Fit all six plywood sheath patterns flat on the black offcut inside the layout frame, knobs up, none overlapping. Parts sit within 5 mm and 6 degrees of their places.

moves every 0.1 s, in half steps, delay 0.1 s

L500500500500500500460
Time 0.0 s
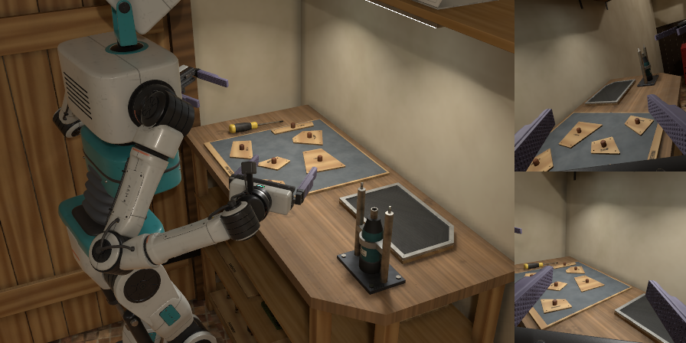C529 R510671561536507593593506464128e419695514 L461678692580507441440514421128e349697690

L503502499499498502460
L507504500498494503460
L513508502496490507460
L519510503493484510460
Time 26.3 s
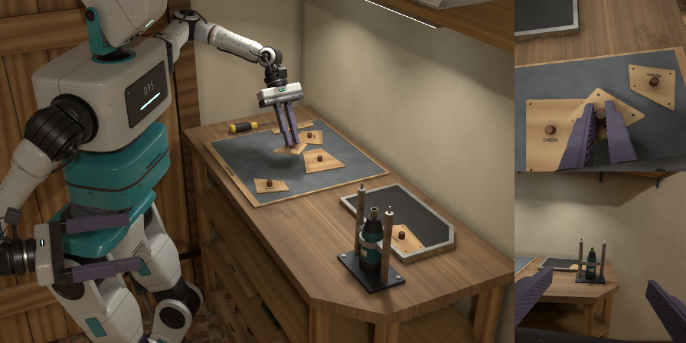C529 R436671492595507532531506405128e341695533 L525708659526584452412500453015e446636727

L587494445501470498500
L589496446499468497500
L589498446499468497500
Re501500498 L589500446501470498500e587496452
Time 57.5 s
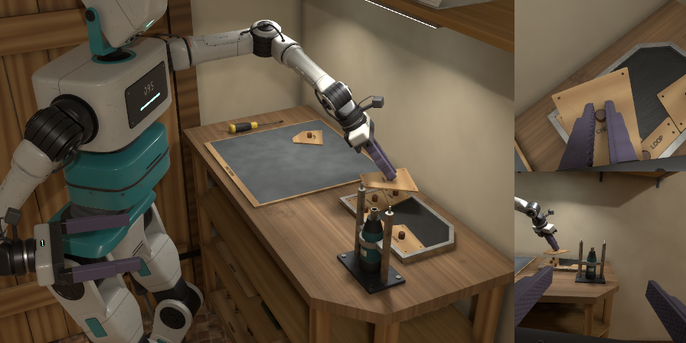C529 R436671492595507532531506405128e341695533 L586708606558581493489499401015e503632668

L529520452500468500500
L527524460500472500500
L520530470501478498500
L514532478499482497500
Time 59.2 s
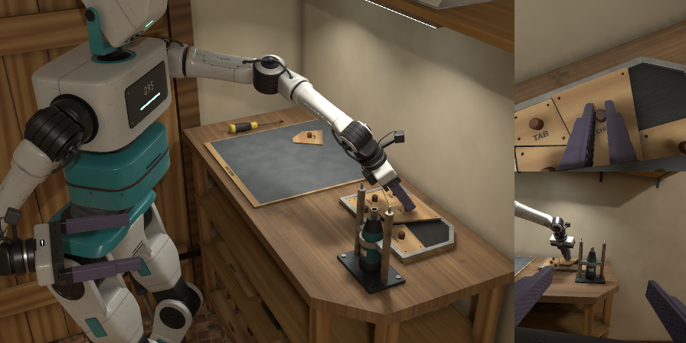C529 R436671492595507532531506405128e341695533 L594723595558581509515500401015e503645639

L500506500
L499506502500498500500
L499506502
hold
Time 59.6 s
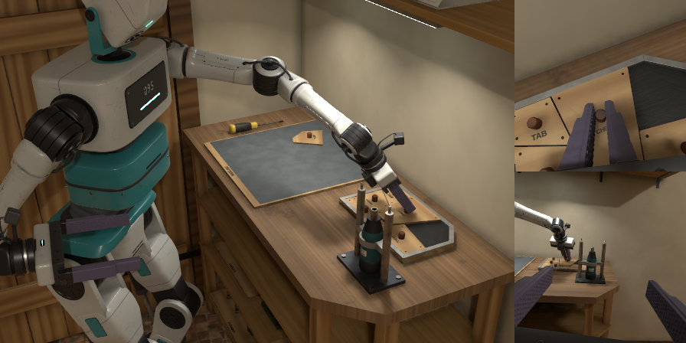C529 R436671492595507532531506405128e341695533 L594724595558581509516500401015e503646638

L500502500
L500502500
hold
hold
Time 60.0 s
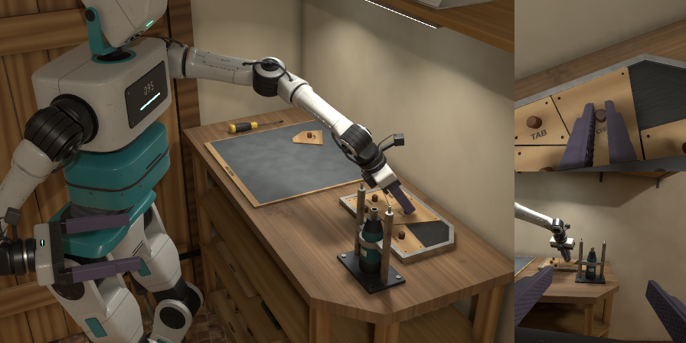C529 R436671492595507532531506405128e341695533 L594725595558581509516500401015e503646638

hold
L500500500500500500525
hold
hold
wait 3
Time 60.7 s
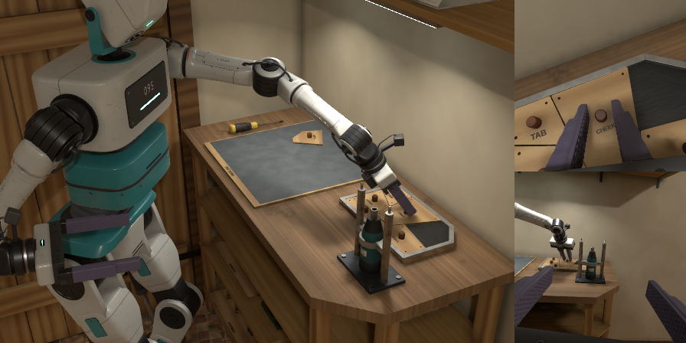C529 R436671492595507532531506405128e341695533 L594725595558581509516500401040e503646638

hold
hold
L497490501
L493476500
L488460507500494500500
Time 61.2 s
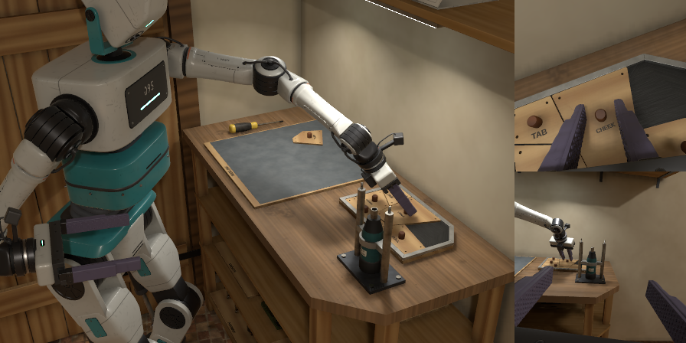C529 R436671492595507532531506405128e341695533 L593722595558581509516500401040e504644640

L483450518500486500500
L472452542500478500500
L463460567500470500500
L459472583500464500500
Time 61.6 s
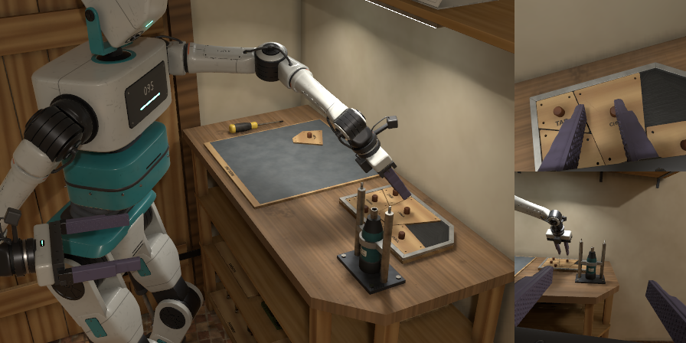C529 R436671492595507532531506405128e341695533 L587712604556581518531500405040e505636649

L457482589502464501500e499472552
L456490591502464501500e498476547
L457496594502462501500
L457500594502462501500
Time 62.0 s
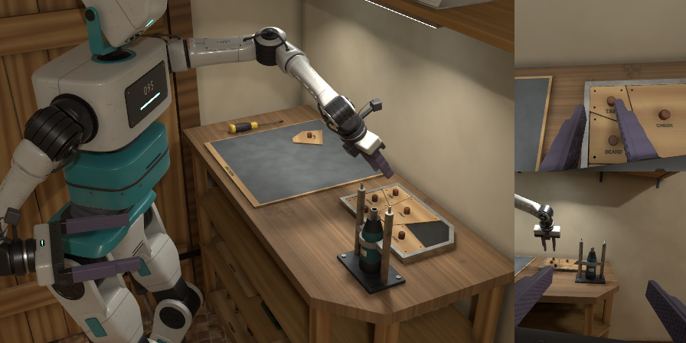C529 R436671492595507532531506405128e341696533 L578709624549580533556500417040e504632661

L458500595500462500500
L458504595502462501500
L458502592502462501500
L456502591502462501500
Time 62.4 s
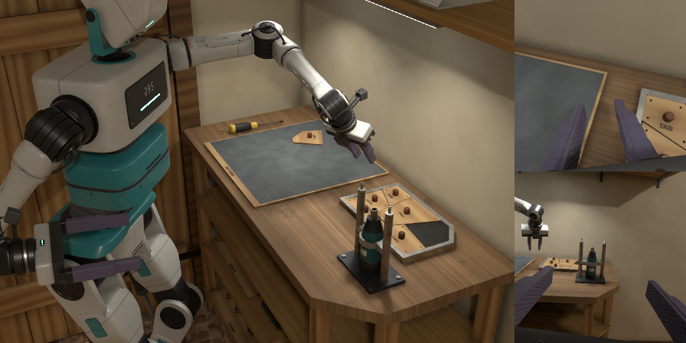C529 R436671492595507532531506405128e341695532 L569709645538580546577499436040e502631672

L455502593502464501500
L458502592502464501500
L459502590502462501500
L457502589502464501500e482498541
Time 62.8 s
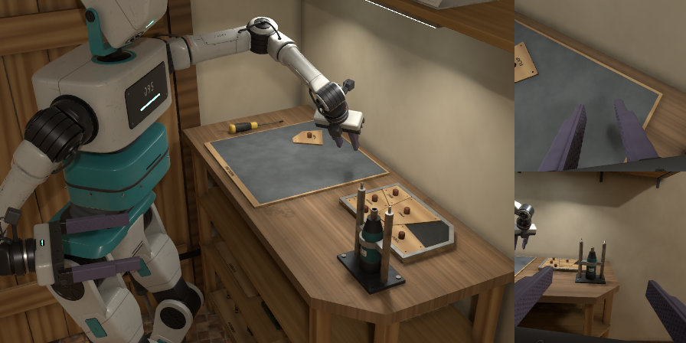C529 R436671492595507532531506405128e341695533 L559710665524580555592500460040e498631683

L454504590502464501500e478498543
L454504590500464500500e476498544
L456504588503464499500e474504543
L457504587503464499500
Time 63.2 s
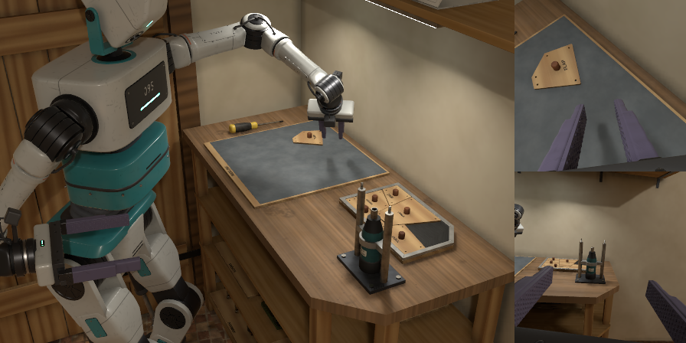C529 R436671492595507532531506405128e341695533 L549711685508580560599499487040e493631693

L458508585502464501500
L462510578502468501500
L468512565500472500500
L474512553500476500500
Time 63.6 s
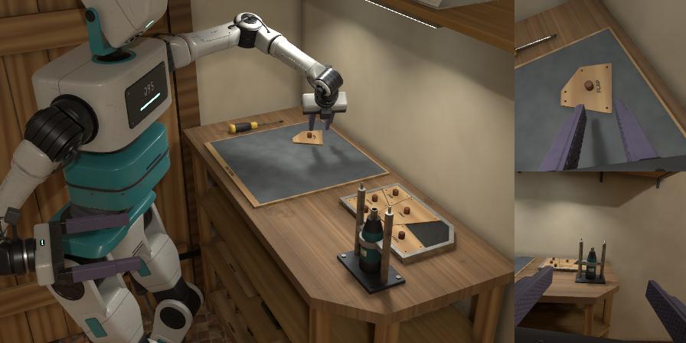C529 R436671492595507532531506405128e341695533 L541713702493579560599500512040e487633701

L481512540502482501500
L488512528502488501500
L493512517500492500500
L497508508
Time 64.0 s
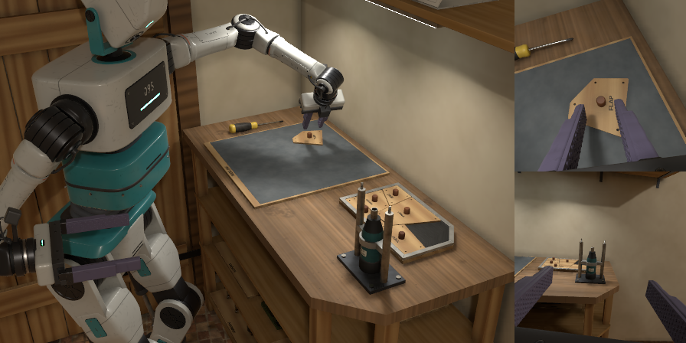C529 R436671492595507532531506405128e341695533 L538716709486579560597500522040e486635703

hold
hold
L499508504
L498516513
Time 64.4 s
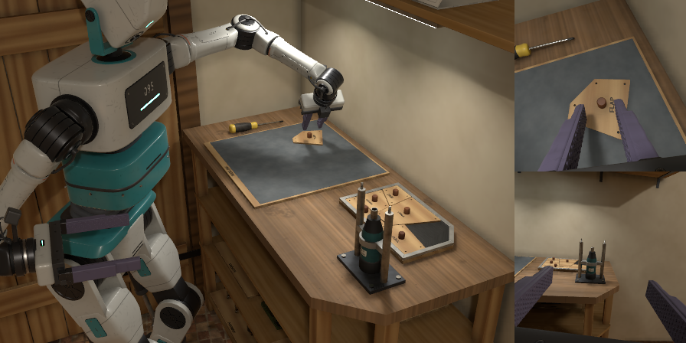C529 R436671492595507532531506405128e341695533 L538717710486579559597500523040e486635703

L497526522
L496534528
L495534526
L496528521
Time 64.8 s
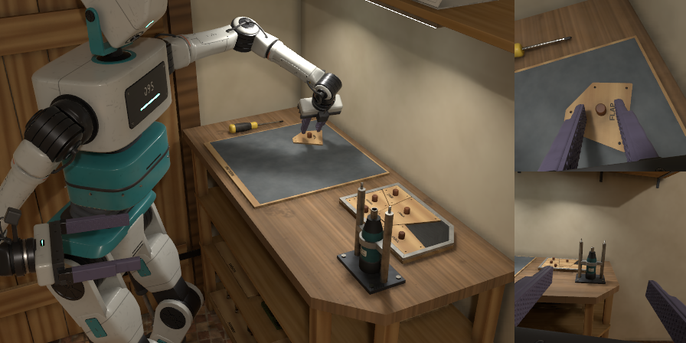C529 R436671492595507532531506405128e341695533 L537723715486579560597500523040e485637704

L498518513
L497512508
hold
hold
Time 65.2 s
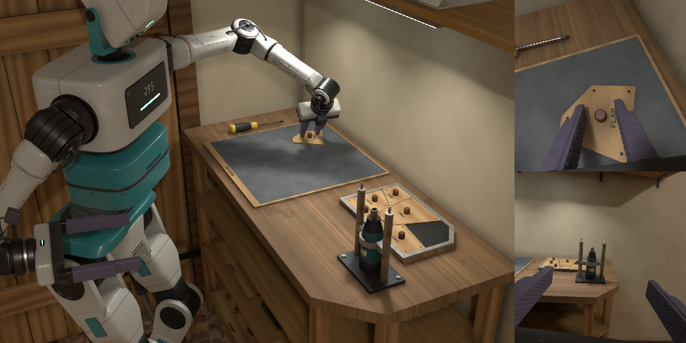C529 R436671492595507532531506405128e341695533 L536726717486579560597500523040e484638704

hold
L501500498500500500460
hold
L500500500
hold
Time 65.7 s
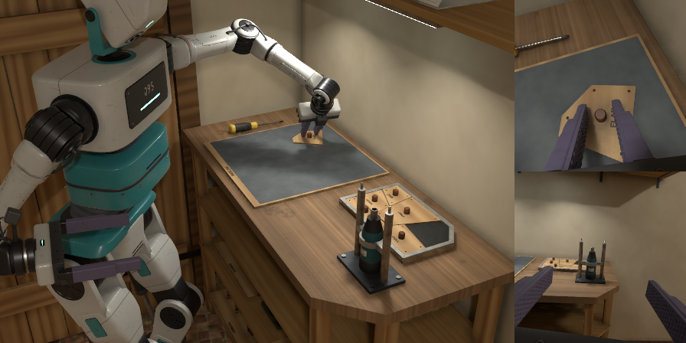C529 R436671492595507532531506405128e341695533 L536726717486579560597500523015e485638704

hold
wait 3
L500490500
L500478500
L501464498500504500500
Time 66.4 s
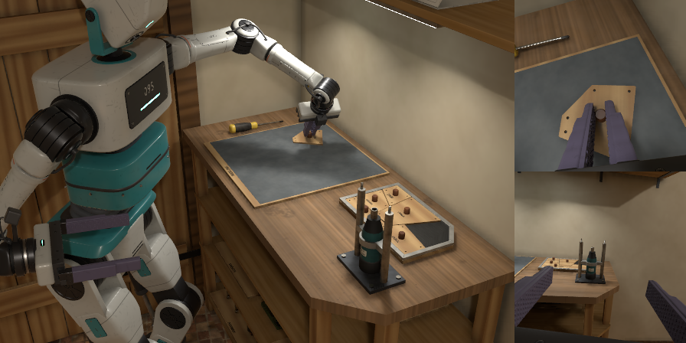C529 R436671492595507532531506405128e341695533 L537725717486579559597500522015e484638705

L504456498502510501500
L513456492502520501500e488480511
L518462483500530500500e488480511
L523468477500534500500
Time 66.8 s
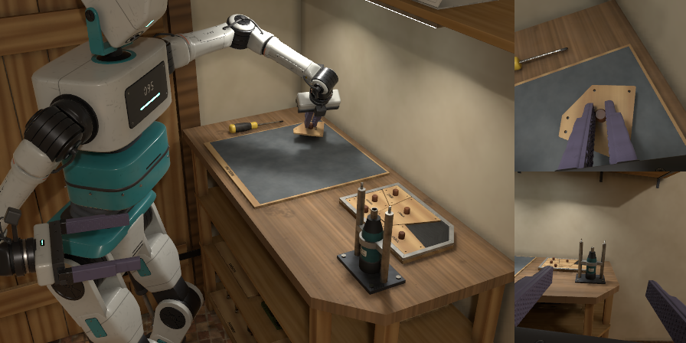C529 R436671492595507532531506405128e342695533 L538715716493579561599500511015e481634708

L529472471500536500500
L533478469500536500500
L533482465500536500500
L533486462500536500500
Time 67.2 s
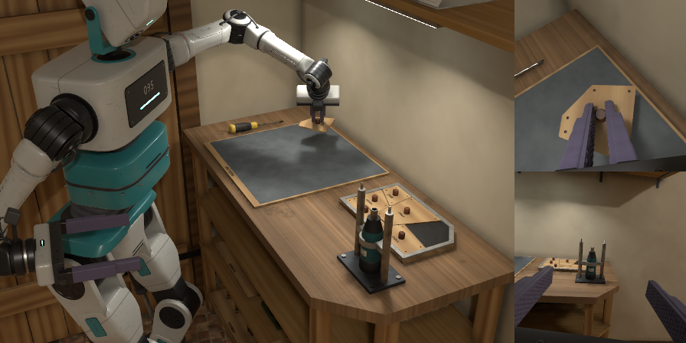C529 R436671492595507532531506405128e342695533 L545710709510579561599500483015e480632709

L536488461500536500500
L536490461500536500500
L534492460498538499500
L534494460498538499500
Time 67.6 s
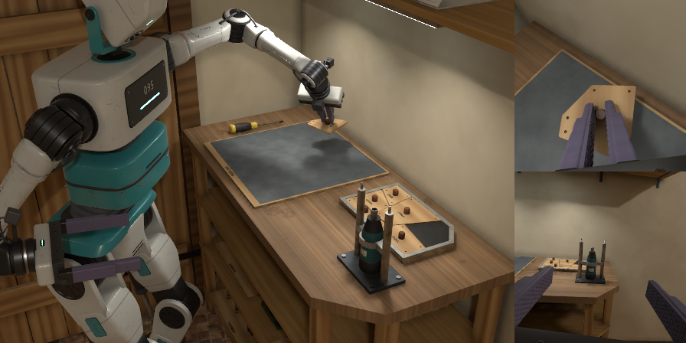C529 R436671492595507532531506405128e342695533 L552707700527579555590500456015e479631709

L534496460500536500500
L535498458500536500500e502492497
L532498459500536500500
L529498464498532499500
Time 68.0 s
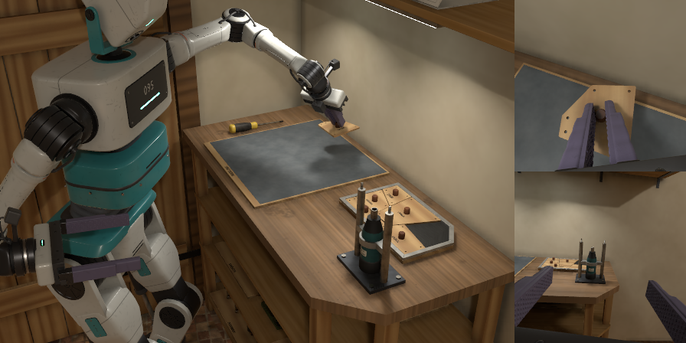C529 R436671492595507532531506405128e341695533 L560707691541579546574500433015e480630709

L526500469498528499500
L521500473500524500500
L516498477500518500500
L511500483498512499500
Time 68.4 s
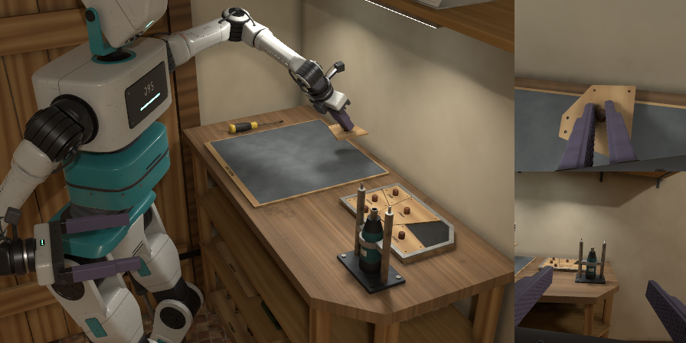C529 R436671492595507532531506405128e341695533 L565706684549579536559500419015e479630709

L508500491500508500500
L505500496500504500500
L501500498
hold
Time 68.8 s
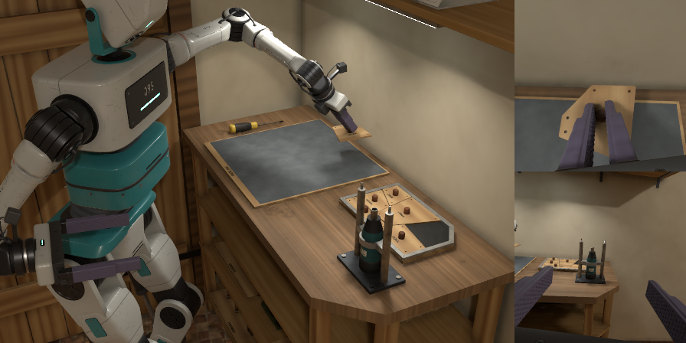C529 R436671492595507532531506405128e341695533 L567706682551579533555500416015e480631709

hold
B501500496
B503500483
B506500466
L502500497 B508500451
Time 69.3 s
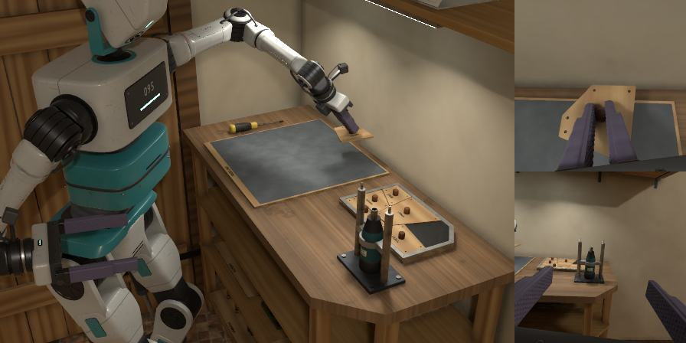C529 R433671490596507528528506404128e339695535 L570706676553579531552499414015e486631704

R498500499 L502500494 B510499441
B511499437
B511499437
B510500443
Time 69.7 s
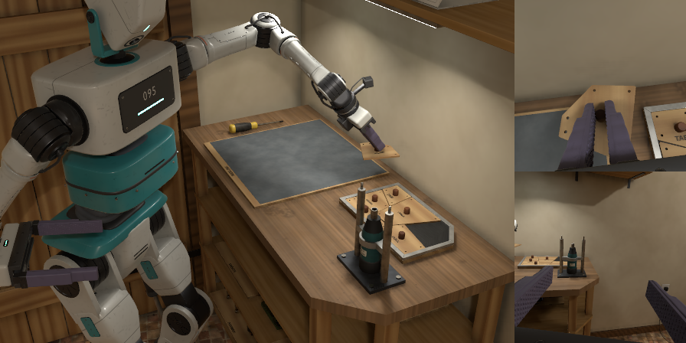C529 R417671484599507510510506401128e333695546 L586706641557579522536500407015e510631683

R500500500 B508500455
L501500503 B506500470
B502500487
R502500501 L499500504
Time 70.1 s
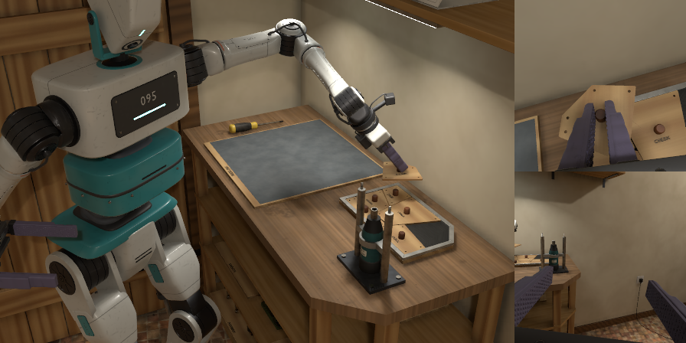C529 R405671481600507498497506400128e330695551 L593706616560579515524500403015e520631670

hold
hold
hold
hold
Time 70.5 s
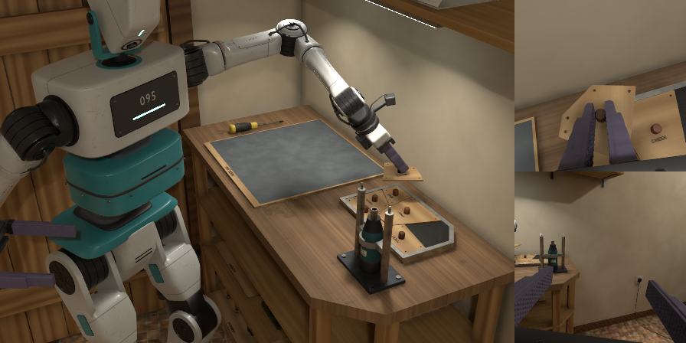C529 R406671481600507498498506400128e330695551 L593706618560579514524500403015e519631671

R500500500
hold
hold
L502500494500504500500
L503500488500508500500
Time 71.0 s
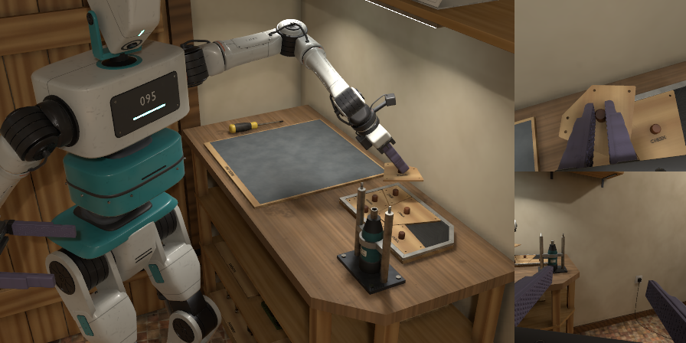C529 R406671481600507498498506400128e331695551 L593706617560579514523500403015e519631671

L506500480500514500500
L509500472500522500500
L510500463500528500500
L513500456500532500500
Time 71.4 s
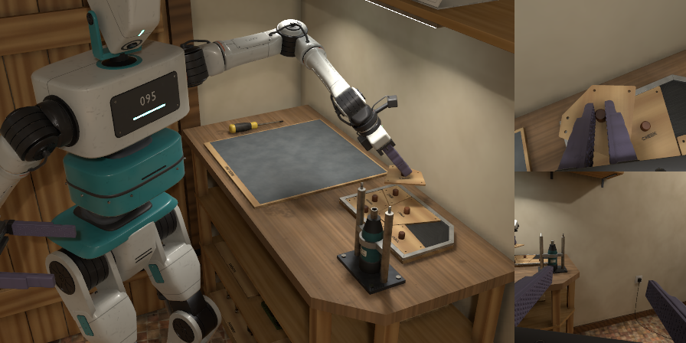C529 R406671481600507498498506400128e331695551 L594706611561579505507500400015e519631671

L513498451500534500500
L512498450498536499500
L512500450498536499500
L513502451500536500500
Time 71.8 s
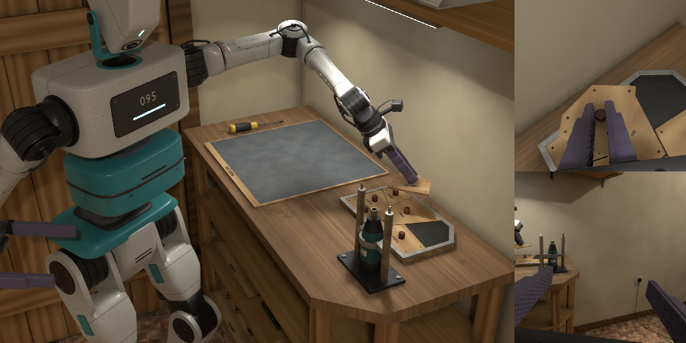C529 R406671481600507498498506400128e330695551 L597706600560579488480500402015e520631670

L513502448499538502500
L510504449497538501500e507496486
L511506452498536499500e510492478
L511506452500536500500e511502476
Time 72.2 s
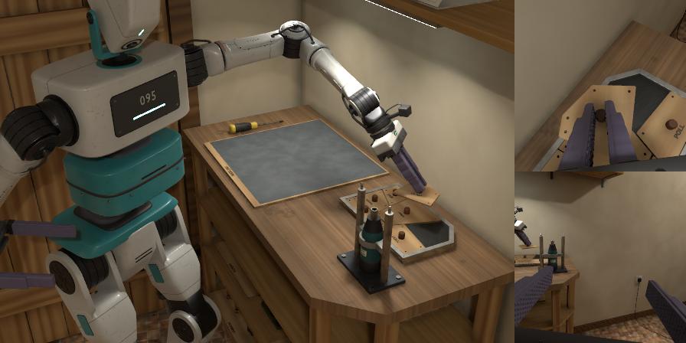C529 R406671481600507498498506400128e331695551 L600708589554579471454500411015e522630666

L511508452500536500500e511510476
L509512453500536500500e513508470
L506516458501534498500
L506516463501532498500
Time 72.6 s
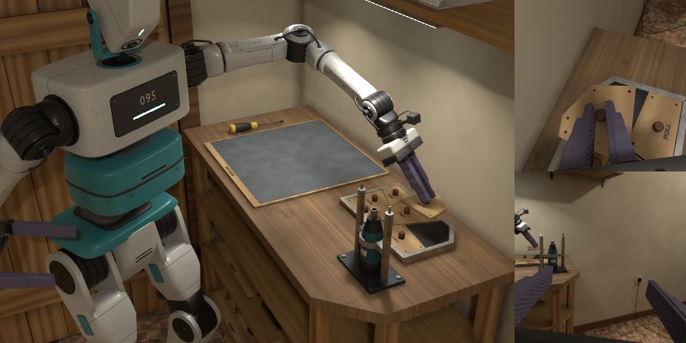C529 R406671481600507498498506400128e331695551 L602710578544579458432500427015e525632660

L504520469498530499500
L503522473498526499500
L502522479500522500500
L501524484500516500500
